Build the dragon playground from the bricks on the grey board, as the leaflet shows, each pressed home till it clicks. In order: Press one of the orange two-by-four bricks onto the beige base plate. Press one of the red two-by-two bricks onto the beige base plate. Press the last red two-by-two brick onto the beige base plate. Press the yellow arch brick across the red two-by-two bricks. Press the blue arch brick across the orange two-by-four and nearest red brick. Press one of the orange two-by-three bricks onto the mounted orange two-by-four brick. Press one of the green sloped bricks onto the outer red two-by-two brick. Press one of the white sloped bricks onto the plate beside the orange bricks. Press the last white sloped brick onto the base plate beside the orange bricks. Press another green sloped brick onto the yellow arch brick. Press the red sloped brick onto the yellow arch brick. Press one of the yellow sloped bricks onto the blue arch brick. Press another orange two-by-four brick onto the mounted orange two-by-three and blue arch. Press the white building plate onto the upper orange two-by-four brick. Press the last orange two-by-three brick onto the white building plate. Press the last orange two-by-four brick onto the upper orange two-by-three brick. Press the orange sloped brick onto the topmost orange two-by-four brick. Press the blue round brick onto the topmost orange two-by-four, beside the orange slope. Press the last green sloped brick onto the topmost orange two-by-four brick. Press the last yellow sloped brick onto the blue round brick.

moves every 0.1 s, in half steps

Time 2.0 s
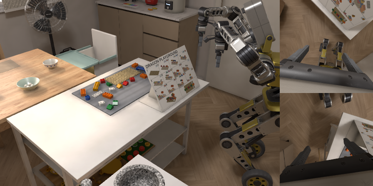C532 R608674696500600500475500403110e670631731 L614671606500600500525500597110e626629536

hold
R500496500 L500496500
R500488500e500488500 L500488500e500488500
R500476500e500476500 L500478500e500476500
R500466500e500466500 L500466500e500464500
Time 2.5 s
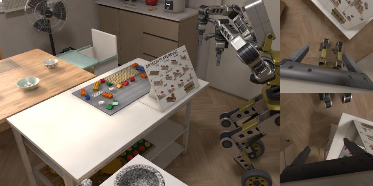C532 R608670696500600500475500403110e670628731 L614667606500600500525500597110e626626536

R500458500e500460500 L500458500e500460500
R500448500e500456498 L500448500e500456502
R500450500e500456498 L500450500e500456502
R500456500e500458500 L500456500e500458500
R500460500e500458500 L500460500e500458500
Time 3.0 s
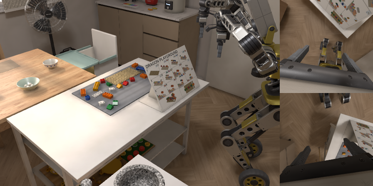C532 R608657696500600500475500403110e670617730 L614654606500600500525500597110e626615536

R500460500e500458500 L500460500e500458500
R500458500e500458500 L500458500e500458500
R500458500e500458500 L500458500e500458500
R500460500e500458500 L500460500e500460500
R500462500e500460500 L500462500e500460500
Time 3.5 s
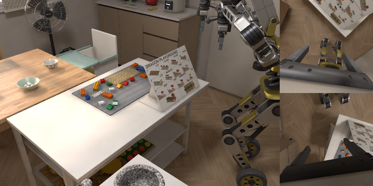C532 R608646696500600500475500403110e670605730 L614643606500600500525500597110e626603536

R500460500e500460500 L500460500e500460500
R500460500e500460500 L500460500e500460500
R500462500e500460500 L500462500e500460500
R500462500e500460500 L500462500e500460500
R500460500e500460500 L500460500e500460500
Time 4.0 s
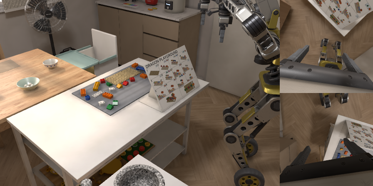C532 R607635696500600500475500403110e670594730 L614632606500600500525500597110e626593536

R500458500e500460500 L500458500e500460500
R500462500e500460500 L500462500e500460500
R500470500e500462502 L500470500e498462499
R500480500e501472504 L500480500e498472499
Le498486499
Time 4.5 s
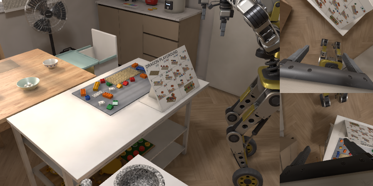C532 R608627696500600500475500403110e670584731 L614624606500600500525500597110e626583536

hold
hold
hold
hold
B500500503
B500500513
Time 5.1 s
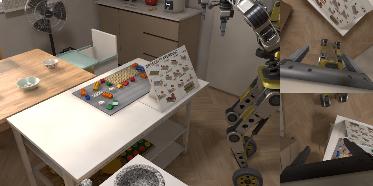C532 R607627695500600500476500403110e669584731 L614624605500600500524500597110e626582536

B500500526
B500500540
R500500498 L500500498 B500500552
R500500498 B500500562
B500500568
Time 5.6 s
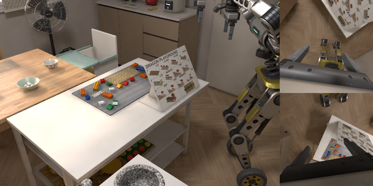C532 R595627678500600500494500400110e652584725 L618624590500600500506500600110e641582525

R500498498 L502500498 B500500572
B500500574
R500500498 B500500573
B500500569
B500500562
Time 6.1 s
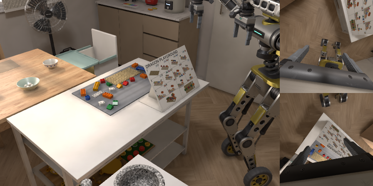C532 R584627648500600500521500402110e626584708 L630624570500600500479500598110e669582513

R500500502 B500500553
B500500541
B500500528
L497500501 B500500514
R501500504 B502500505
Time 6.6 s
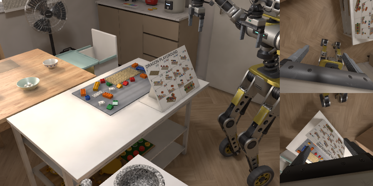C532 R582627635500600500532500405110e615584698 L636624562500600500468500595110e684582510

B508500505
B517500510
L496500499 B527500516
B535501521
L498500499 B542501525
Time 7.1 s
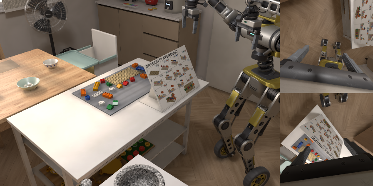C532 R569627625500600500537500407110e601584691 L627624555500600500463500593110e679582506

R499500497 B548501529
B554502533
B560502536
B564502539
B567502541
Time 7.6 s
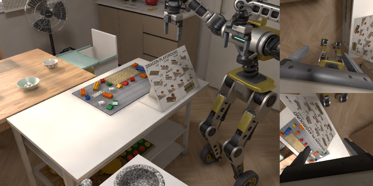C532 R540627595500600500549500413110e565584666 L608624534500600500451500587110e666582493

B569503542
B570503542
R499500497 B570503542
B569503542
B567503541
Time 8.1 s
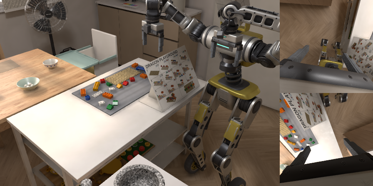C532 R512627555500600500562500422110e525584630 L588624506500600500438500578110e652582475

B563502539
B559502536
B554502533
B548501529
B541501525
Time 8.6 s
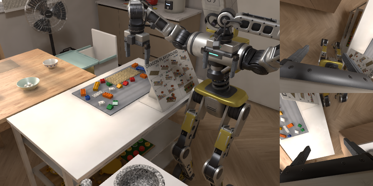C532 R494627521500600500572500430110e497584595 L576624482500600501429500570110e643582458

B534501520
B526500516
R501498504 B517500511
B508500505
hold
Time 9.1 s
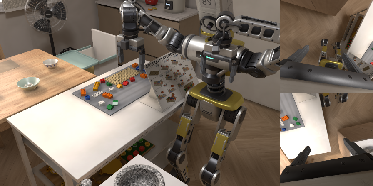C532 R489627509500600500575500433110e487584580 L572624473500600501426500567110e640582451

hold
R500500500
hold
hold
hold
E498501
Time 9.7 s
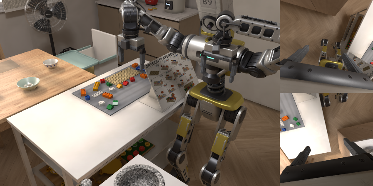C532 R489627509500600500575500433110e487584581 L573624473500600500426500567110e640582452

E483504
E456510
E423517
E392523
E367529
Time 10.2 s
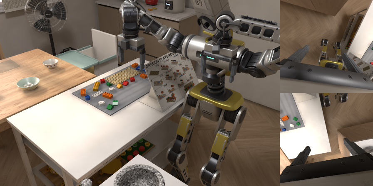C532 R489627509500600500575500433110e487584580 L573624473500600500426500567110e640582452

E352532
E349533
E357531
E375527
E403521
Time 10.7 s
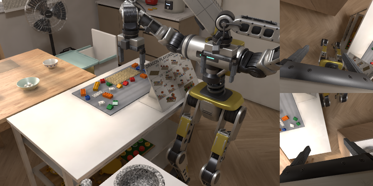C532 R489627509500600500575500433110e487584580 L573624473500600500426500567110e640582452

E438514
hold
hold
hold
hold
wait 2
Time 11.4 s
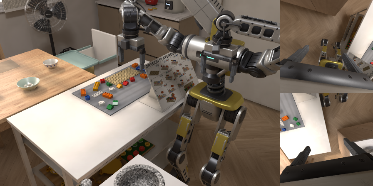C532 R489627509500600500575500433110e487584580 L573624473500600500426500567110e640582452

R490514526500506500460
R480528553500514500460
R471538577500522500460
R467544589500528500474
R465550599500536500500e493550597
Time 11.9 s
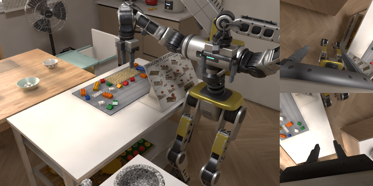C532 R483635524500600500563500423044e483592596 L573624473500600500426500567110e640582452

R463552604500542500500e498562599
R461554605502546499500e500578594
R460554603502548499500e504594588
R460554603500550500500e512606582
R461554605500552500500e522612575
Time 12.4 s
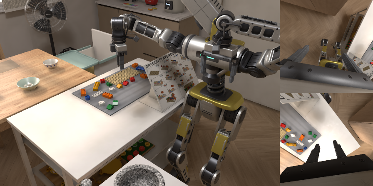C532 R473649552500600499525499403044e484614621 L572624473500600500426500567110e640582452

R459554606503554501500
R459554606503554501500
R461554605502554499500e550580552
R461554605502552499500e558552553
R460552607502550499500e562528551
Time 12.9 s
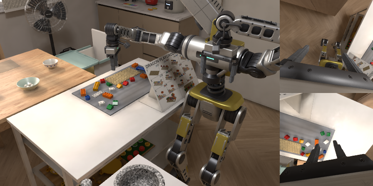C532 R462664580501600499476499403044e496638637 L572624473500600500426500567110e640583452

R459552606501546502500e562510547
R462552602503540501500e555496539
R463546595503534501500e545480533
R469538577501526502500e535480524
R477530561501518502500
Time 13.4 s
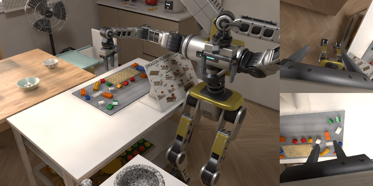C532 R453677606500600500443500418044e510637647 L573624473500600500426500567110e640582452

R483524545500512500500
R487518534500508500500
R493510518
hold
hold
hold
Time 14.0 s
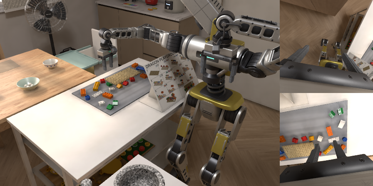C532 R450681614500600500438500421044e512637649 L573624473500600500426500567110e640582452

hold
Re502476504
Re502466504
Re502462504
R497500499e501462502 Le498498501
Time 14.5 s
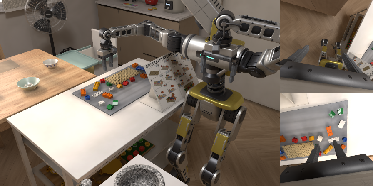C532 R450681614500600500438500421044e513631649 L573624473500600500426500567110e640582452

Re502462499
Re499464498
Re502468499
Re501464497
Re500462496
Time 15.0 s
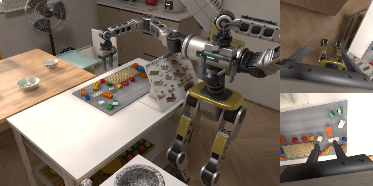C532 R450681614500600500438500421044e513621649 L573624473500600500426500567110e640582452

Re499462494
Re499462492
Re498462490
Re497460488
hold
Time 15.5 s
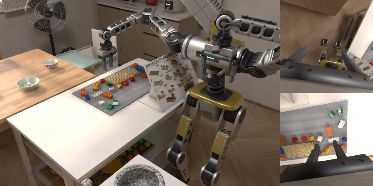C532 R450681614500600500438500421044e512611646 L573624473500600500426500567110e640582452

Re500486496
hold
hold
hold
R499526498
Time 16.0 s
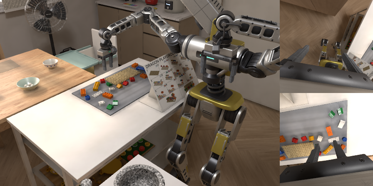C532 R450682614500600500438500421044e512609646 L573624473500600500426500567110e640582452

R496554495500498500500
R492580492500496500500
R491596491500494500500
R491604491500492500500
R491602491500492500500
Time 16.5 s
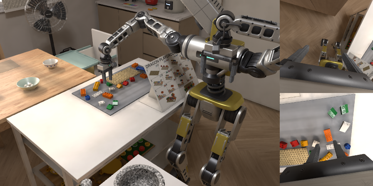C532 R448706612500600500443500418044e504614642 L573624473500600500426500567110e640582452

R492588492500492500500
R494572492
R496554495501498502500
R497538497501498502500
R497520499
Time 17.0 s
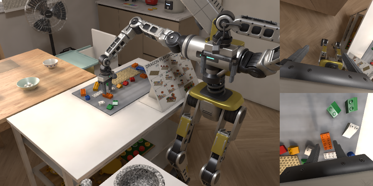C532 R446722610500600500446500416044e496622637 L573624473500600500426500567110e640582452

hold
hold
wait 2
R500510500
R500520500
R500526500
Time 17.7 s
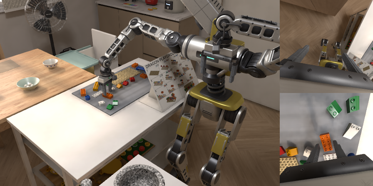C532 R446724610500600500446500416044e495623637 L573624473500600500426500567110e640582452

R500526500
R500520500
R500512500
hold
R500502500
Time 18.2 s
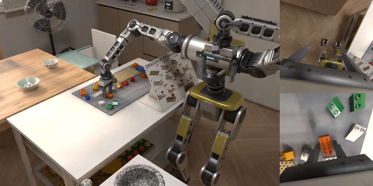C532 R446728610500600500446500416044e494625635 L573624473500600500426500567110e640582452

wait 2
R500500500500500500460
R500500500500500500460
R500500500500500500469
hold
R500494500
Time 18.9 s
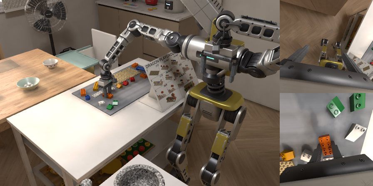C532 R446728610500600500446500416030e493625635 L573624473500600500426500567110e640582452

R503474507
R508452518500504500500
R521448548500518500500e540462530
R534460577499532498500
R541478598499546498500
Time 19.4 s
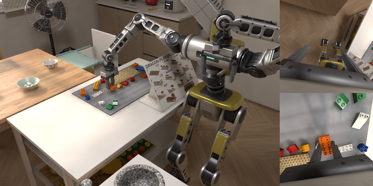C532 R451718623500600500432500427030e501617641 L573624473500600500426500567110e640582452

R545490607500558500500
R546496609500566500500
R549498610500570500500
R546500609500574500500e539488518
R546500609502576499500e537498519
